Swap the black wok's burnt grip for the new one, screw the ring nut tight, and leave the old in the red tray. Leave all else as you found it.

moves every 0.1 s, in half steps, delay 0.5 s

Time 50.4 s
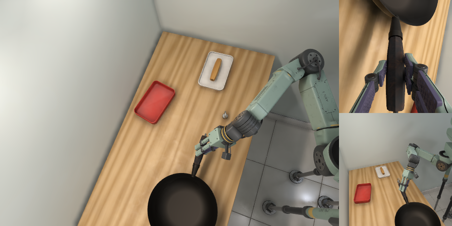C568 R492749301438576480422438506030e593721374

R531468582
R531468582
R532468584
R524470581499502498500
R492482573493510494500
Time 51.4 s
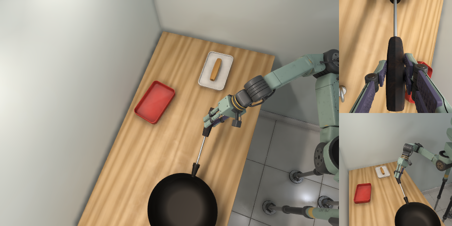C568 R502738329438576480422438507029e616727376

R410522543477528486500
R412524543475528487500
R408528544473528488500
R408530544473528488500
R406536545473528488500
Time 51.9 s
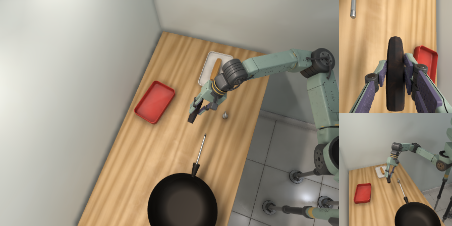C568 R486738343444580478418452532029e602723376

R409538546474526490500
R407540547473524492500
R411540545473524494500
R426536536478522494500
R448526525485516496500
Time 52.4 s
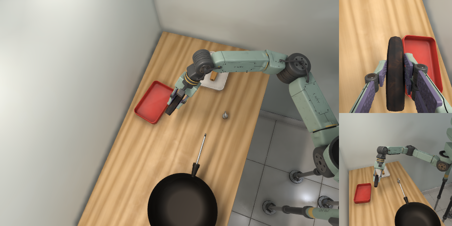C568 R463745354449581471424474560029e580723371

R471514513492510497500
R486504504497504499500
hold
R500498500
R500504500
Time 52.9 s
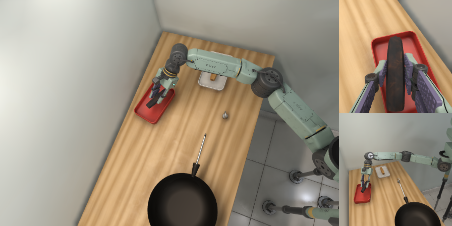C568 R441755366449577462437497577029e555727360

R500520500
R498538501
R499546503499500503500
R499548503
R499542503
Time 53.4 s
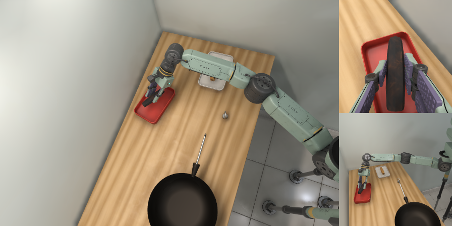C568 R437756367449576461440500580029e550727355

R498534501
R500522500
R500510500500500500510
R501502502
hold
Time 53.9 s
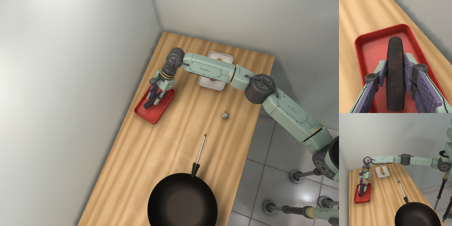C568 R437765368448576461440500580029e551732357

hold
hold
hold
R500466500
R503432501500504500514
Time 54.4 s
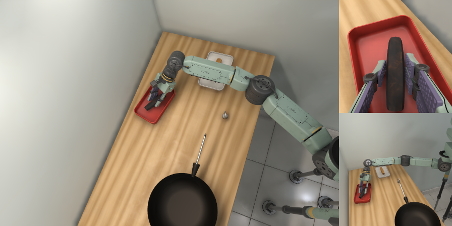C568 R437770368448576461440500580036e551735357

R513426505500516500500
R528448510500528500500
R537474515500536500500
R539486514500538500500
R538492512500538500500
R539492514497538499500
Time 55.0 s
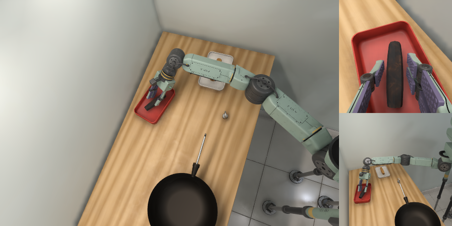C568 R437764368447576461441500580040e551732357

R539492516497538499500
R539494516499538498500
R539494514500538500500e549474513
R539494514500540500500
R539494516500540500500
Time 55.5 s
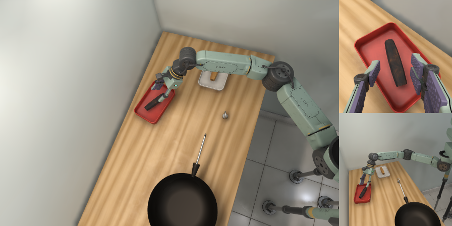C568 R445756371438576479467499595054e570728368

R539494516499540498500
R538496516499538498500
R537498515499538498500
R537500515499540498500
R539498514500540500500
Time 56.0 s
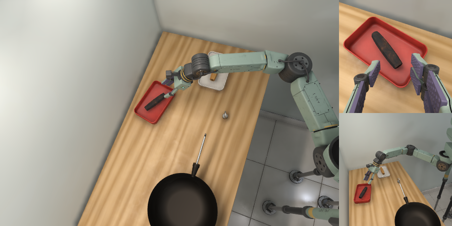C568 R455754375435576501501500600054e585721373

R539498514500540500500
R538500516500540500500
R536500517498538501500
R537500515500538500500
R539502514499540498500e497492497
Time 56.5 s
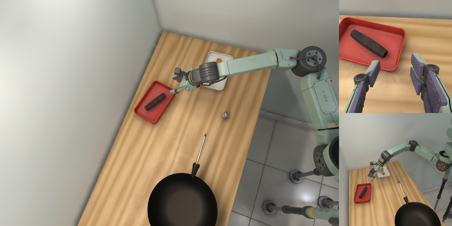C568 R464753379439576521532500595054e592712372

R536504513499540498500e493512503
R537504515500540500500e491516504
R537504515500538500500e490500498
R538504516500538500500
R538506516499538498500
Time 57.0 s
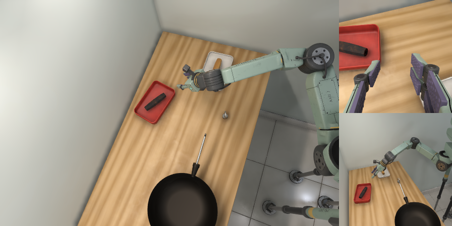C568 R475753383451576542565500576054e595705371

R538508516499540498500
R537508515500540500500
R537508515500540500500
R538508516499540498500
R538508516499540498500
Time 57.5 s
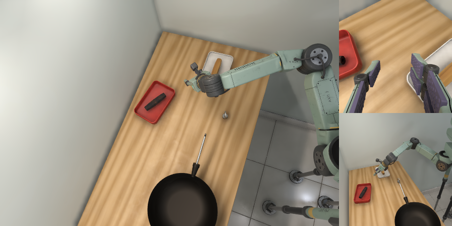C568 R485754387468576556587501549054e593706370

R537510515500540500500
R537510515502540499500
R538510516502540499500
R535510515500538500500e487492495
R535510515499536498500e489492494
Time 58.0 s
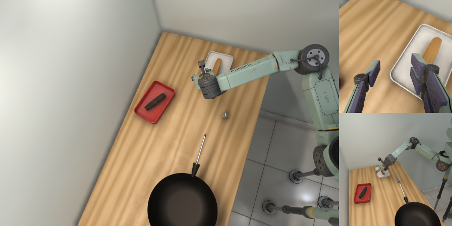C568 R495756391490577563599501516054e590704369

R527506512499528498500
R520506506500522500500
R511502504
R504500500500504500500
hold
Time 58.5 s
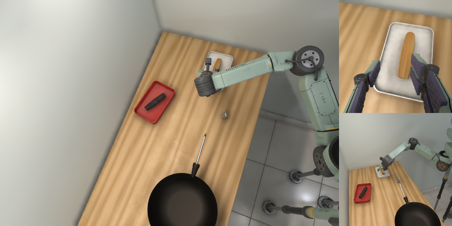C568 R504759395512577563598501480054e586704368

hold
R503514512
R508530523
R512540532
R513538529500500500460
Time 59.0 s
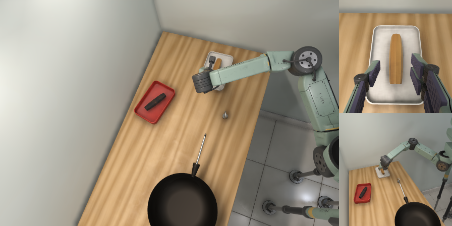C568 R509760397522577560594500465054e585704368

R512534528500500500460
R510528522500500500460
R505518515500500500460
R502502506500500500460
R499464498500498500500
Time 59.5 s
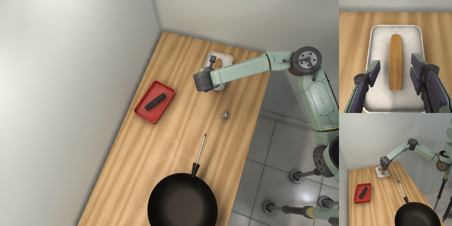C568 R510764400523577560593500465054e586706369

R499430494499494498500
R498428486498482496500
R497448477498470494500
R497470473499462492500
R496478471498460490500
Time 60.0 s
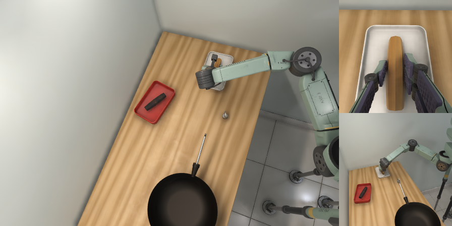C568 R512770405523577560593500464030e587709371

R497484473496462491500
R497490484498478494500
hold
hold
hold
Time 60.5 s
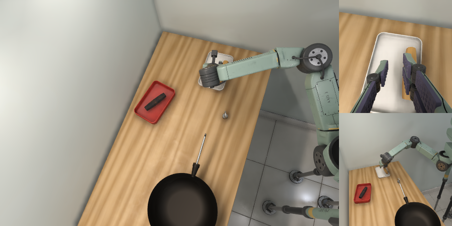C568 R511756401514577563598496483022e593701369

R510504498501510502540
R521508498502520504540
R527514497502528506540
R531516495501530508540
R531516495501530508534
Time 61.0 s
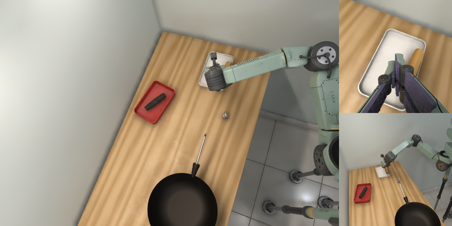C568 R511754397506577563600492500000e596699368

R529514496502530506500
R521510498502524504500
R514508498502518504500
R509504500
R504502500
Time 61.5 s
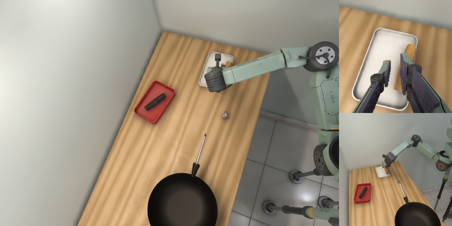C568 R516756397514577563598496483021e596700369

R502500499
hold
hold
hold
hold
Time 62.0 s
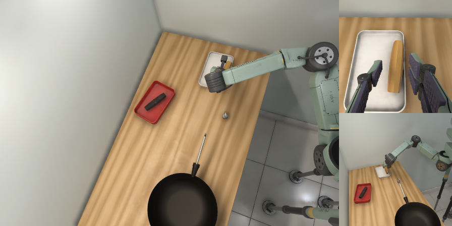C568 R521759396522577560594500465046e596701369

hold
R500498500
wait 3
R503516512
R508530523
R514538531
R510536528
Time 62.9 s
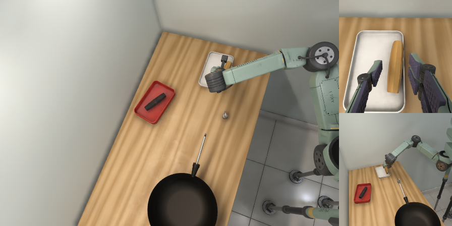C568 R521759396522577560594500465046e597701369

R496524521
R480510515
R474502511
R474500509
R474500511
R475500509500500500500
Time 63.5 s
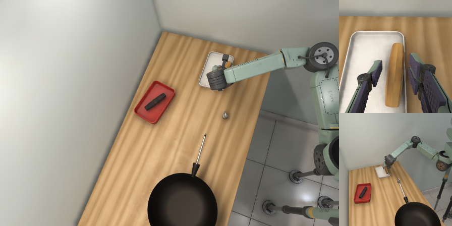C568 R523765401523577560594500465046e598704371

R485500506
R492500501
hold
hold
hold
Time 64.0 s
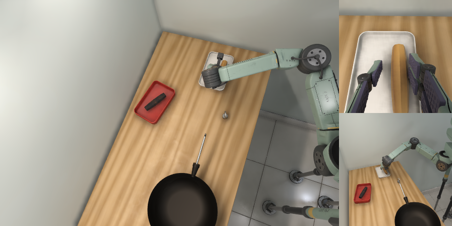C568 R517767405523577560594500465046e593706371

R507504495
R510510489500498500460
R507516486500498500460
R502516488500498500460
R499512492500500500461
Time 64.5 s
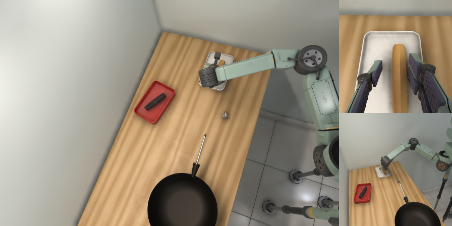C568 R515767405523577560594500465046e591707370

hold
hold
hold
R498468496497496499500
R497434493497490499500
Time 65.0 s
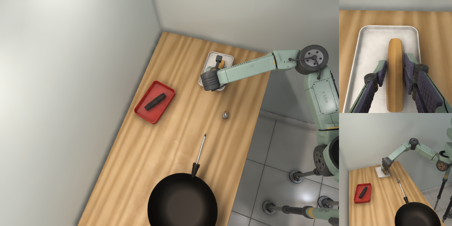C568 R516770403522576561594500466030e592707371

R495426485498478496500
R496450476497468493500
R494468472496460491500
R495478474496462491500
R497488484498476494500
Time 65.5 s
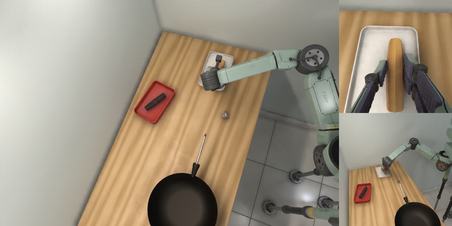C568 R516766402521577561595499468029e592706371

hold
hold
hold
R497492488498484496500e513520510
R496486476499468492500e524524511
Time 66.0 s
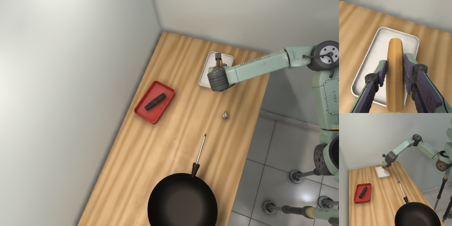C568 R515755397509577563600494494029e599699369

R495482469499460492500e531512506
R494480472497460493500
R494480470496460491500
R494482472496460491500e527512506
R494484472499460492500e524530511
